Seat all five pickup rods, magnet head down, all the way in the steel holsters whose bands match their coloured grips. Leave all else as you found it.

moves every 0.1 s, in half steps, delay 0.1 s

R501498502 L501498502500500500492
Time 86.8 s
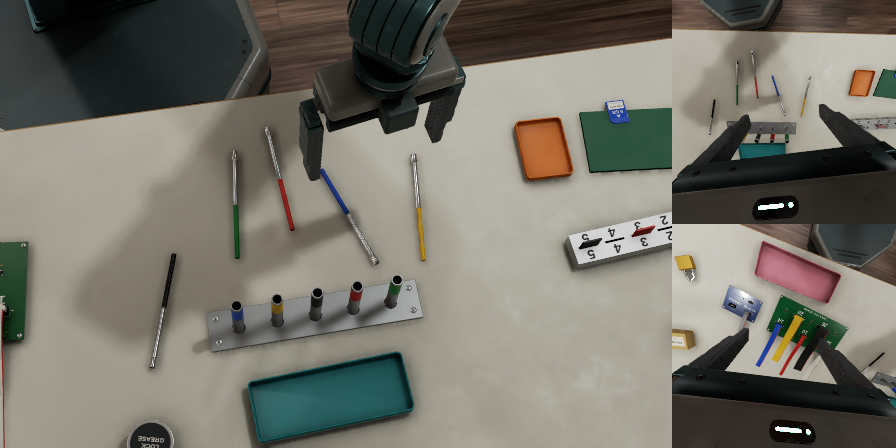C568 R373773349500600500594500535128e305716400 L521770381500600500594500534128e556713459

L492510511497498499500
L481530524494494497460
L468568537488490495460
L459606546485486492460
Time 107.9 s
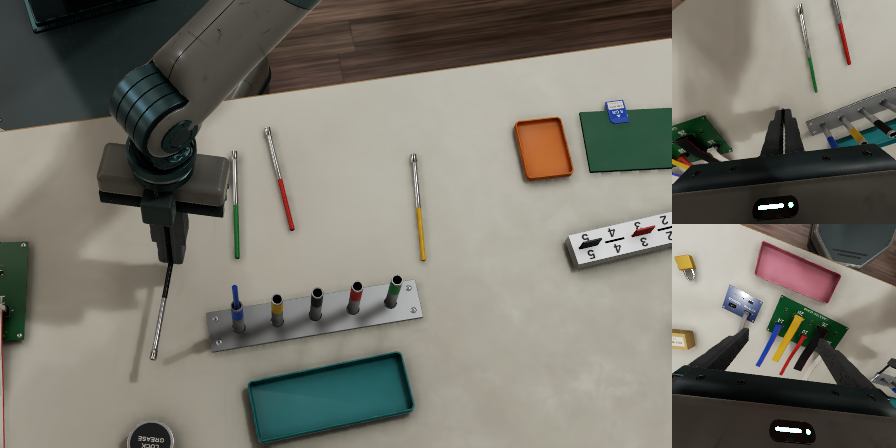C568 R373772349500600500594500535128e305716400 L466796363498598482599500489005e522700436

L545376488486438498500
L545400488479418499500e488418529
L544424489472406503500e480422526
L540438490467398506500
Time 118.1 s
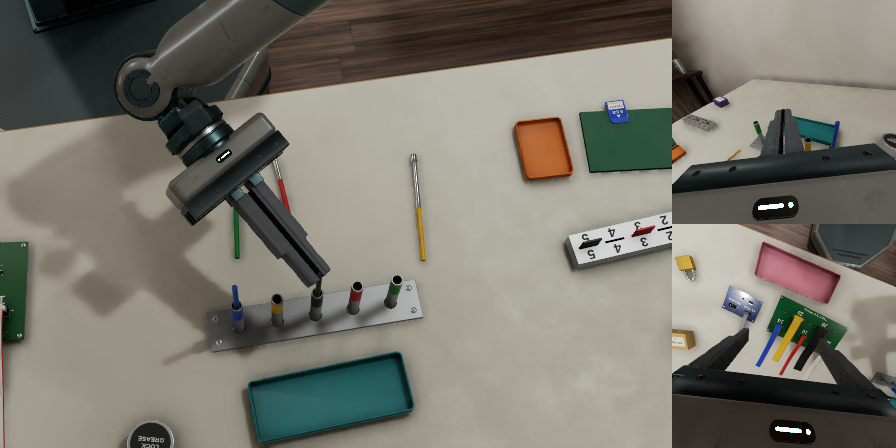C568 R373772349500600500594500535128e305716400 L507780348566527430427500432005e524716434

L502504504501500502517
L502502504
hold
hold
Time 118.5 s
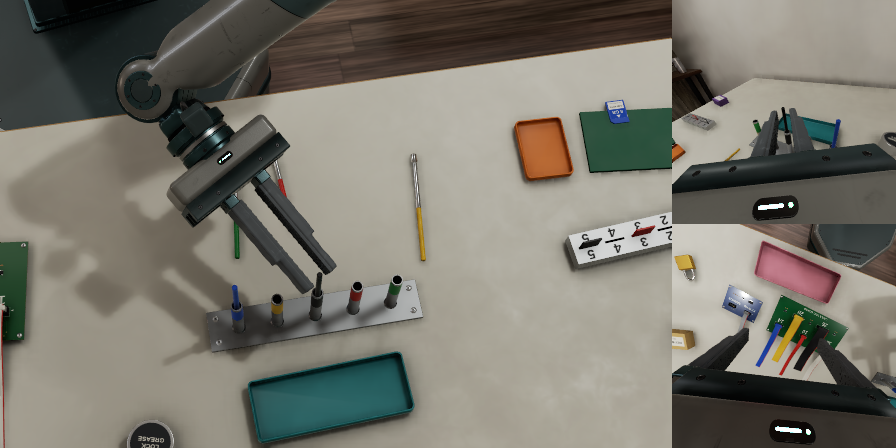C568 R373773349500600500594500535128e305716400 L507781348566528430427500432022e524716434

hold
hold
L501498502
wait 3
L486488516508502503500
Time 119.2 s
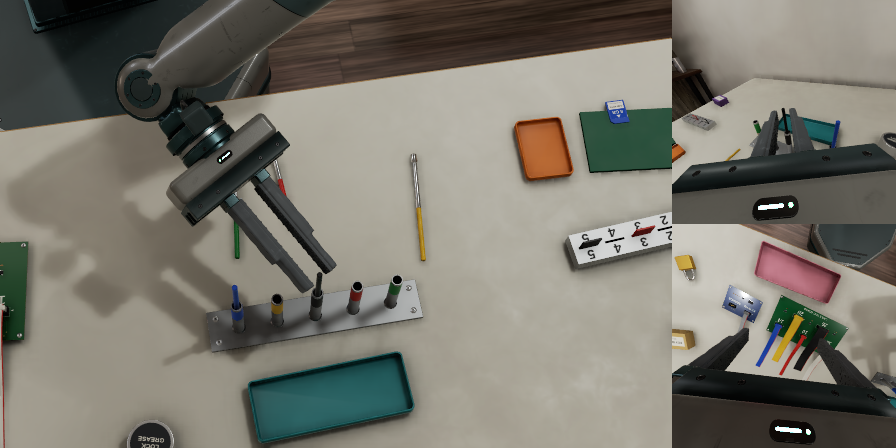C568 R373772349500600500594500535128e305716400 L507781348566528430427500432022e524716434

L471482531521502505503
L458486545548506513500e504446512
L452500550574510520505e507436517
L446518553592516529500
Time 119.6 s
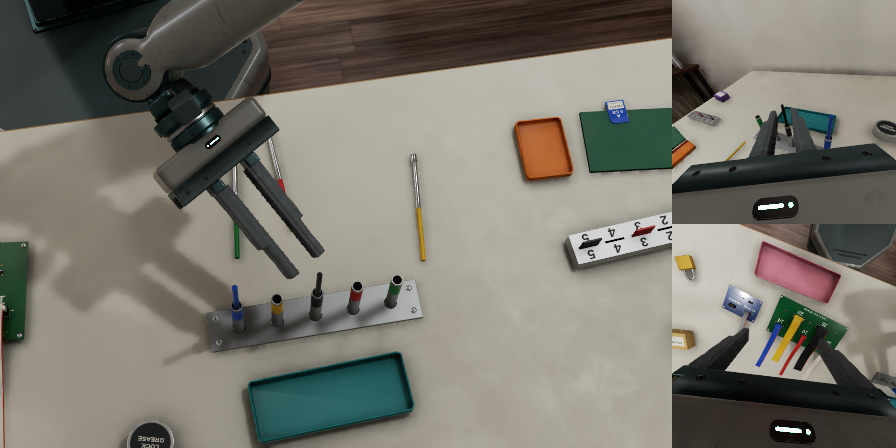C568 R373772349500600500594500535128e305716400 L502779354562546436425510435027e525709436

L444534552599522534500
L443546550597528539500
L446554548593532544503
L450562546589536549500
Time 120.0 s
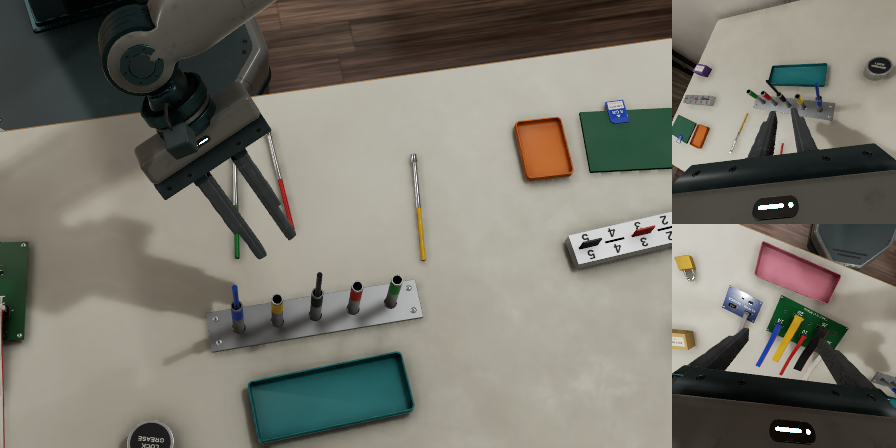C568 R373772349500600500594500535128e305716400 L493786362543584466414526456030e527706438

L452566543584538553500
L459570537578538554500
L465570532569536554500
L474566525550528544500
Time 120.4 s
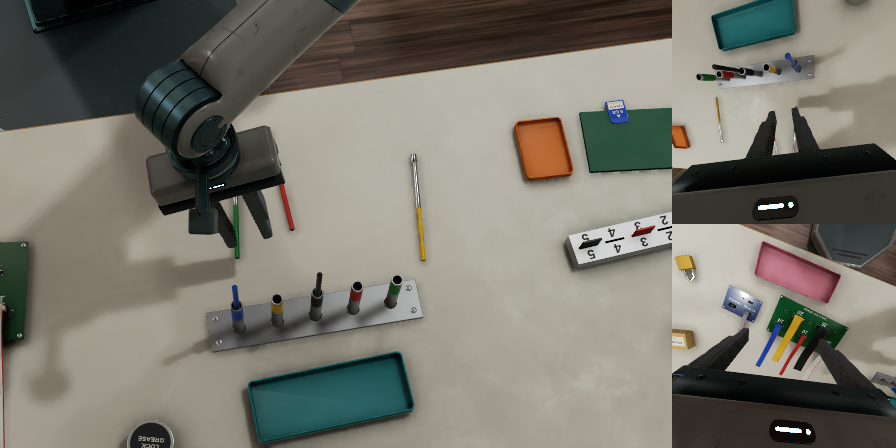C568 R373772349500600500594500535128e305716400 L486797368512599503402513484030e526718435

L482558518533520533500
L490540512
L495520507506504508500
hold
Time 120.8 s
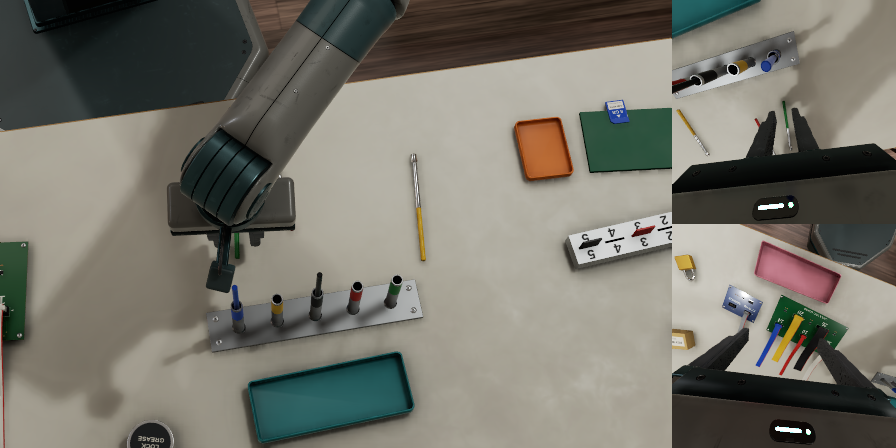C568 R373772349500600500594500535128e305716400 L483805370499599517400500494030e524727433

hold
hold
L501512502500500500497
L501526502
L499534503500500500496
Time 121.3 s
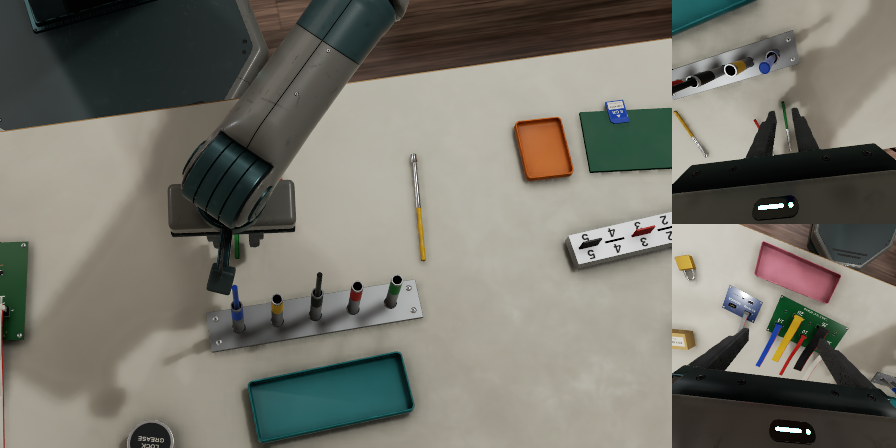C568 R373772349500600500594500535128e305716400 L483806370499599517400500494027e524728433

L499534503500500500492
L499526503
L501518502
L501510502
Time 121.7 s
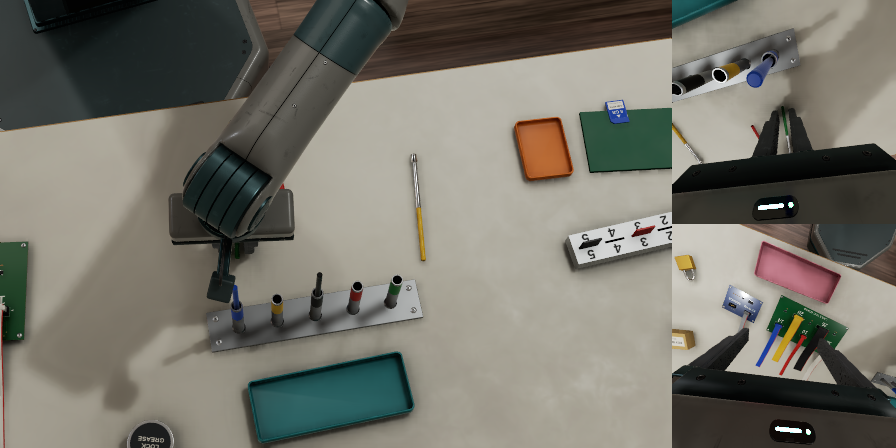C568 R373772349500600500594500535128e305716400 L483812370499598518400500494019e523731433

hold
L500502504
L500500504500502500481
hold
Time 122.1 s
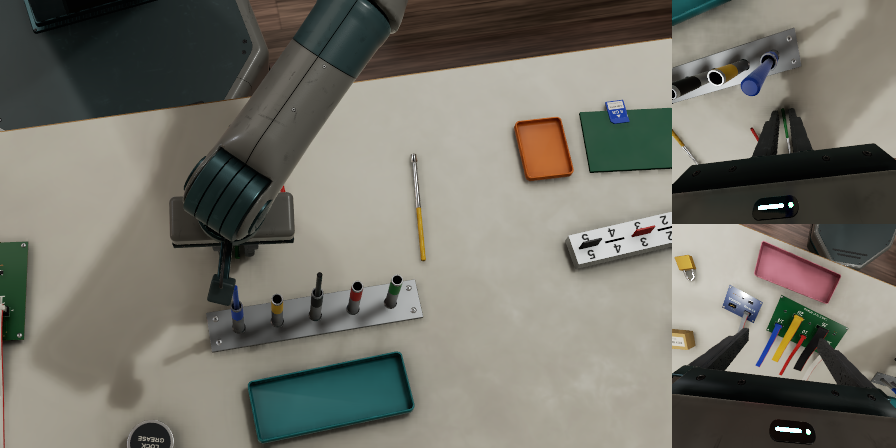C568 R373772349500600500594500535128e305716400 L483812369499598517400500494014e523731432

L502500504500500500500
hold
hold
hold
L509476500498498496500
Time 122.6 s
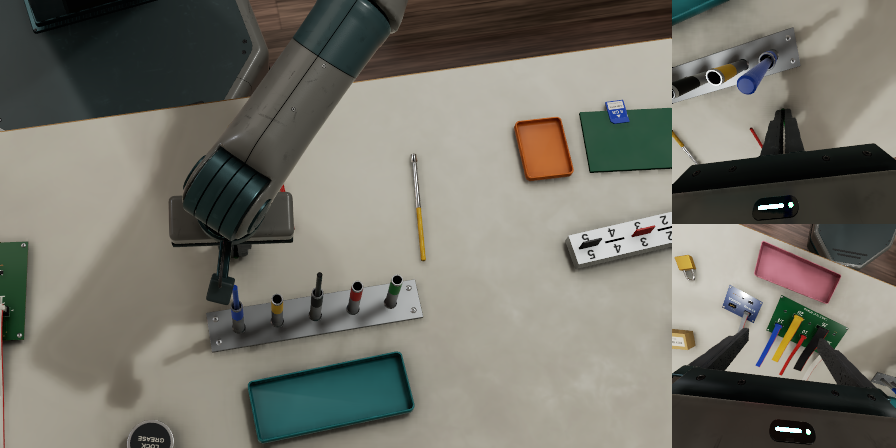C568 R373772349500600500594500535128e305716400 L483812370499598517400500494005e523731433

L517448498495496494500
L533414490482490482500
L547394487468482469500
L561390482455476458500
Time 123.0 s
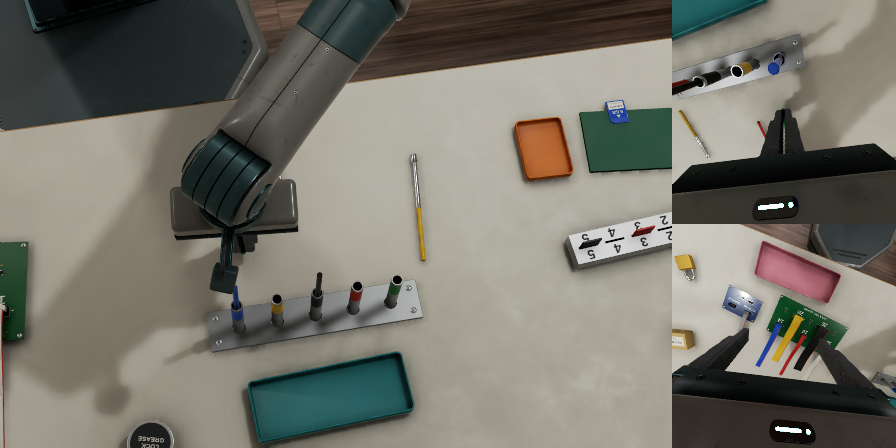C568 R373772349500600500594500535128e305716400 L488800368509599507401510487005e527723434

L567394481448472453500
L574400477444470453500
L577402475441470456500
L579404474438472458500
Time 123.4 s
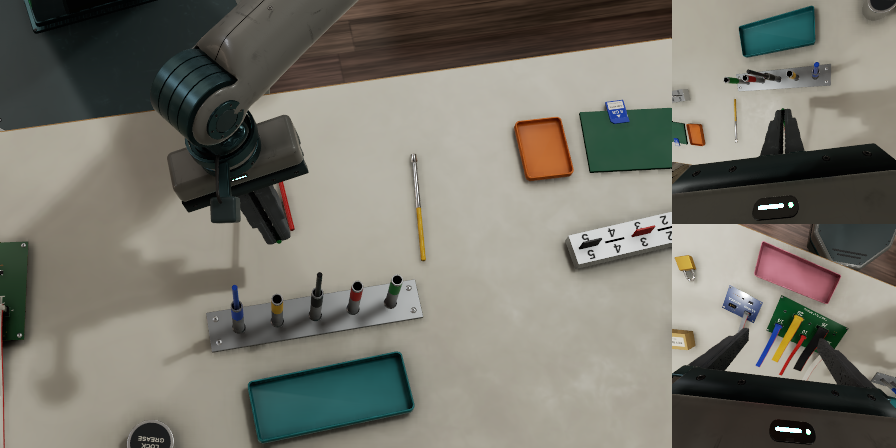C568 R373772349500600500594500535128e305716400 L500784363536591479410527465005e531707440

L581408474435474462500
L581410474431476464500
L583414473428478465500e514464522
L581418474423480466500
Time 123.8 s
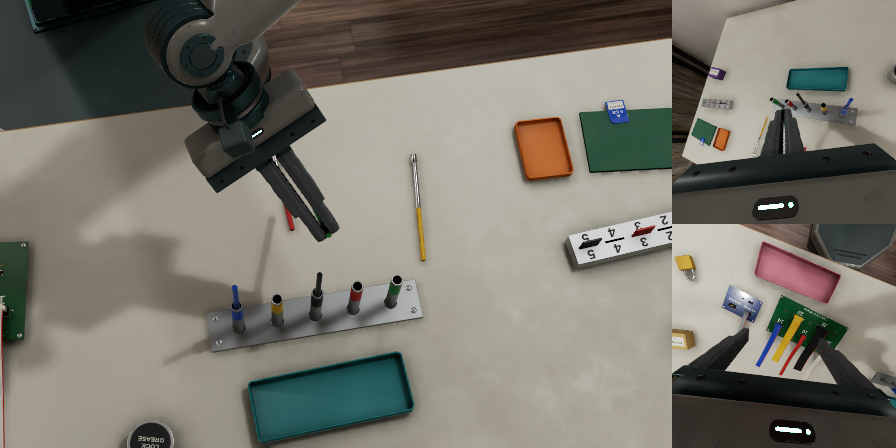C568 R373772349500600500594500535128e305716400 L512771359554572457421527445005e535698445

L580424476422484466500
L572434478419488470500
L564444480421492474500
L553462484433496479500e510538493
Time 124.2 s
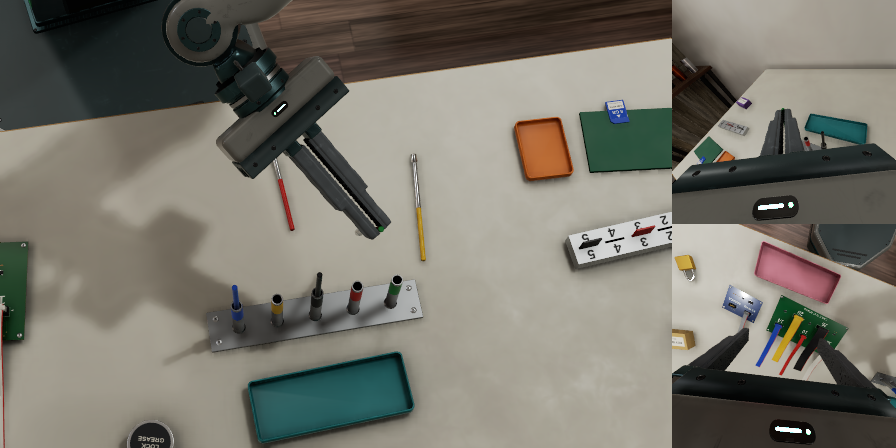C568 R373772349500600500594500535128e305716400 L524760355568538437429512430005e538699447

L539478489448498482500e504534491
L524488494468498490500
hold
L505496502495500498500
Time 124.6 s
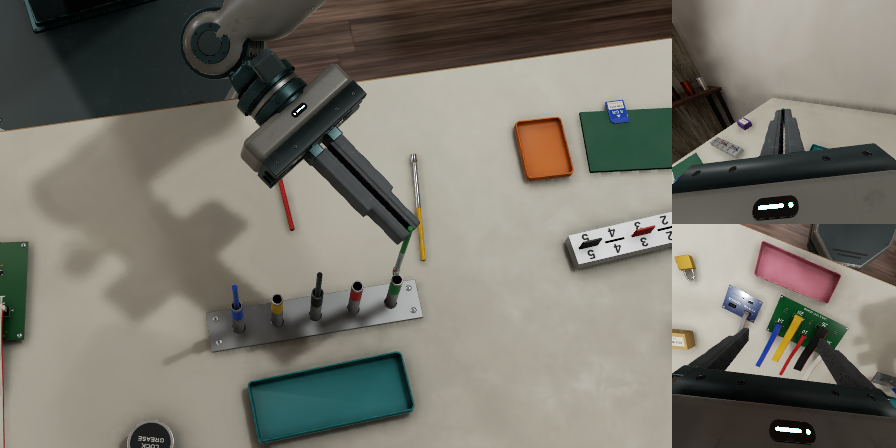C568 R373773349500600500594500535128e305716400 L529758353571517432431500428005e538703446

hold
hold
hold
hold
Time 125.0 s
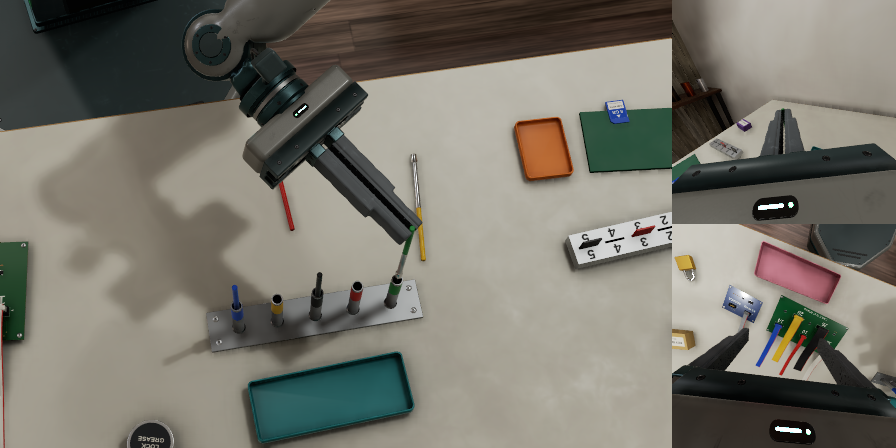C568 R373772349500600500594500535128e305716400 L529758353571517432430500428005e538703446

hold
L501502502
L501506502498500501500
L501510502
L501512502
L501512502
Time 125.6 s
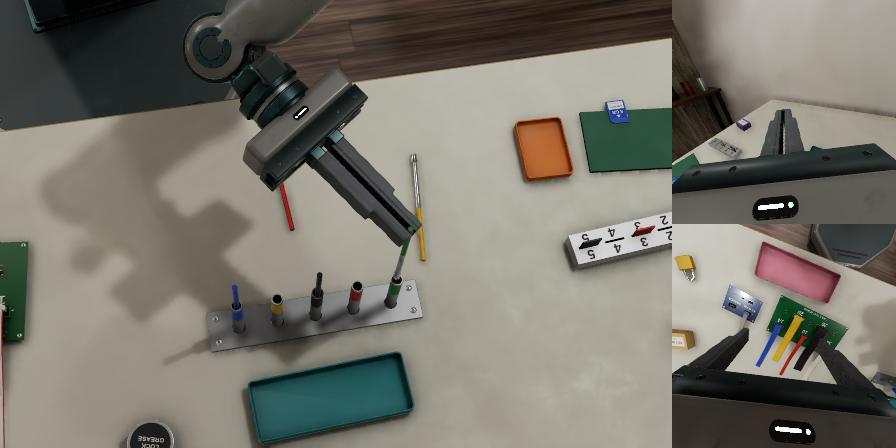C568 R373772349500600500594500535128e305716400 L529759353571517431431500428005e538704445

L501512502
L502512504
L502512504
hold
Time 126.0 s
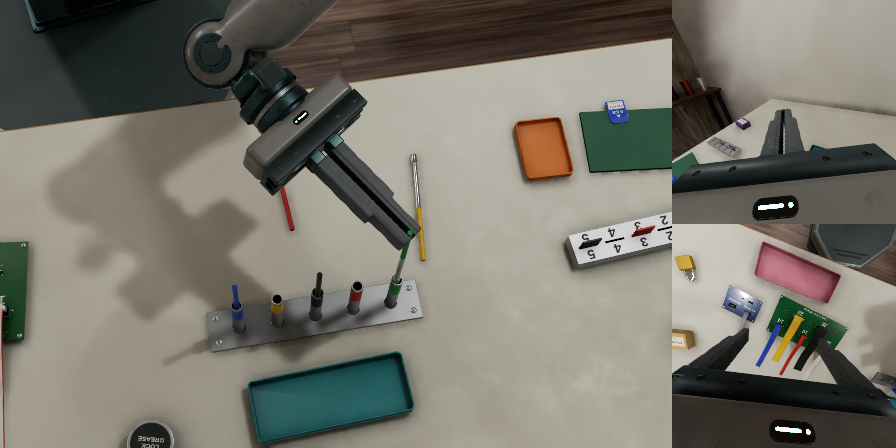C568 R373772349500600500594500535128e305716400 L529761353571516431431500428005e538706445

hold
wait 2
L499508503
L499520503
L499540503501500502500
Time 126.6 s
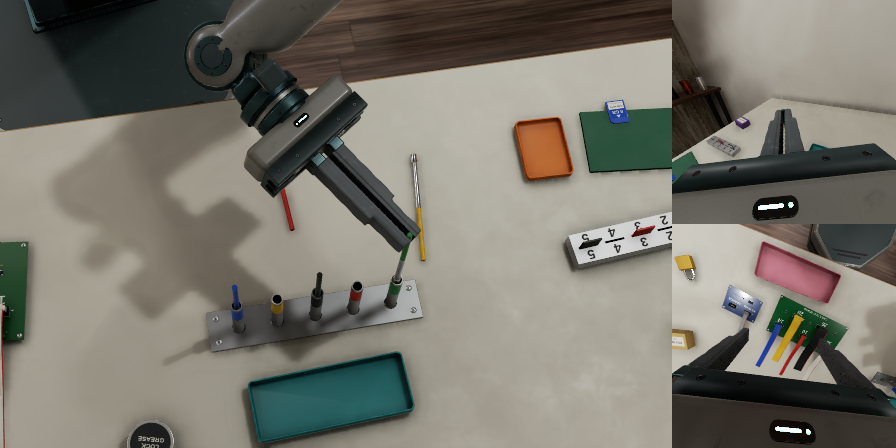C568 R373772349500600500594500535128e305716400 L529762352571516431431500428005e538707444

L501556502
L501566502e489542483
L501568502e489546483
L499560503
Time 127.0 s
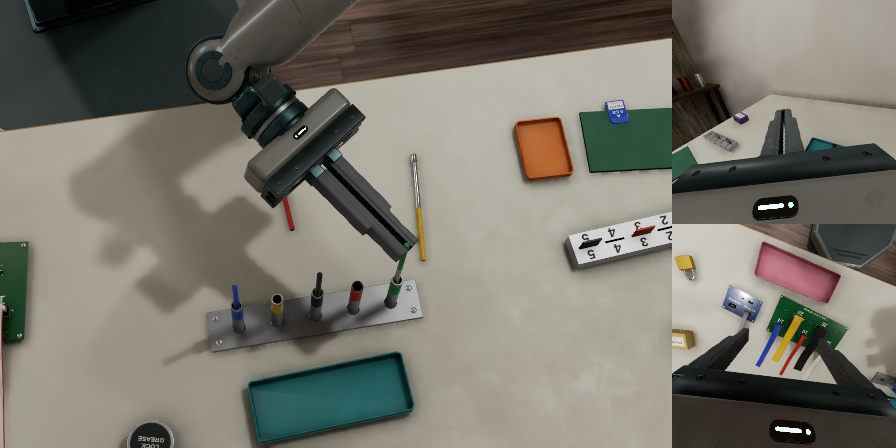C568 R373773349500600500594500535128e305716400 L529772352571517432431500428005e537714442

L502550504
L502536504
L502524504
L502514504
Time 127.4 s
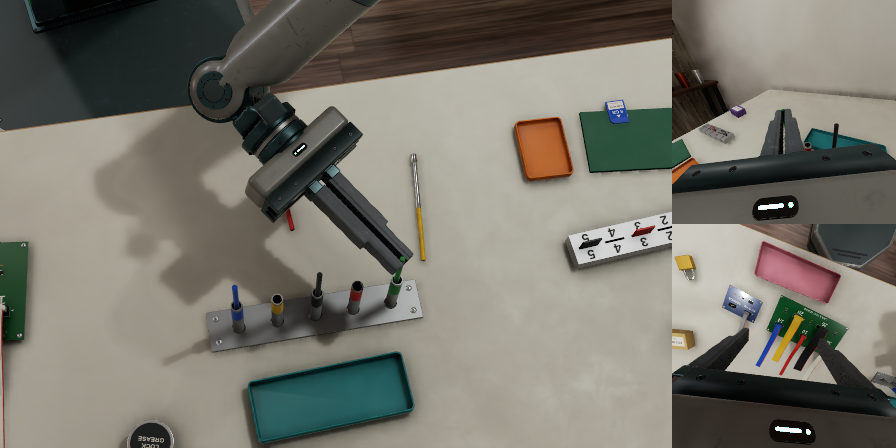C568 R373772349500600500594500535128e305716400 L529780352571517431431500428005e537719441

L499508503
L499508503503500501500
hold
hold
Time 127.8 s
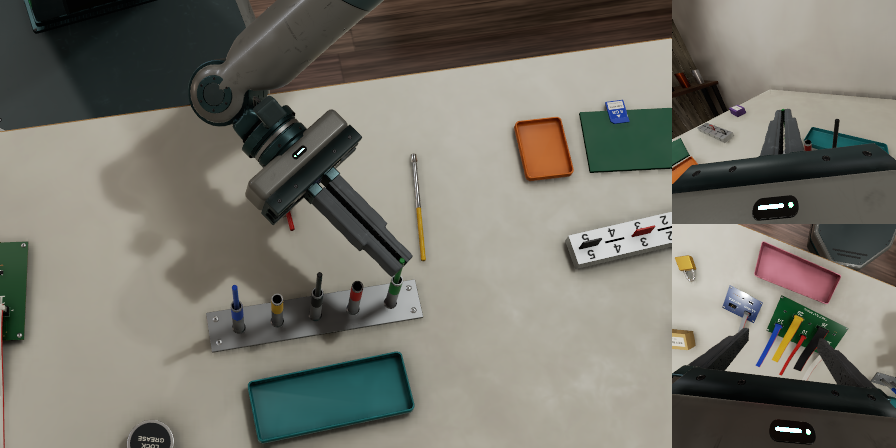C568 R373772349500600500594500535128e305716400 L529780352571516431431500428005e536719440

hold
L502506504501500502517
L502504504
L502502504
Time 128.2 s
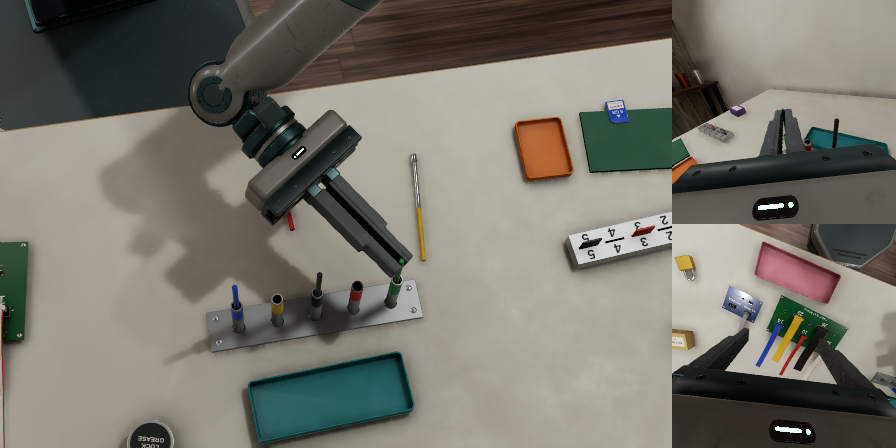C568 R373773349500600500594500535128e305716400 L529781352571517431430500428022e536720440

L501492502501500502500
hold
hold
L502498504
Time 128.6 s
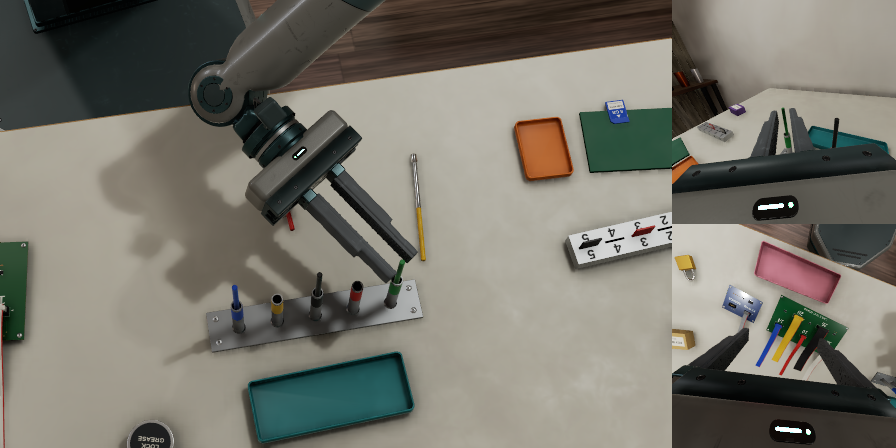C568 R373772349500600500594500535128e305716400 L529781352571517432430500428022e536719441

hold
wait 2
L489488522508500503500
L480482540519500506503
L484486551549502515500e521432527
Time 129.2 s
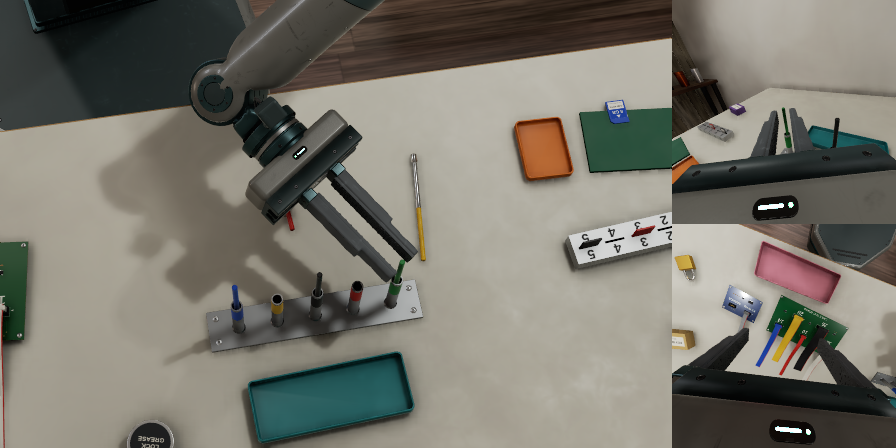C568 R373773349500600500594500535128e305716400 L529780353571519432430501428022e537717442

L497502556579506526500e535412545
L513518552600512536500
L521534548607518541504
L526544541601526547500
